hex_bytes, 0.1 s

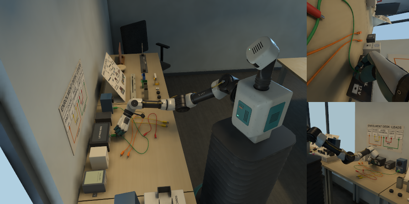R -250 1017 1080, -64 76 -6, 8 0 -100, 0, tips 16 35 125, 17 57 126, 7 44 74, -10 41 66, -22 39 59. Base. Camera 1048, -1 58 82, 100 1 0

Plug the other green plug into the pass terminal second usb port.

7FA80A800800800800FFF8018107F98017EE7FF8008007F38008007F38058007EC800800800
